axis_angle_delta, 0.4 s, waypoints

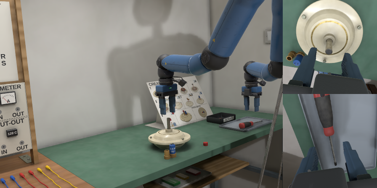R 282 -514 99, 0 0 -100, 94 -34 0, 48. L 551 -39 167, 0 0 -100, -33 -95 0, 48. Base. Camera -80 1169 438, 53 -84 -14, -85 -53 -6

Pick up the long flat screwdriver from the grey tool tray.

right position: 0.5 1.2 -3.2; rotation: -0.38 0.23 -0.90 0.1; gripper: 4.2
left position: 0.0 0.0 0.0
base: 0.0 0.0 0.0
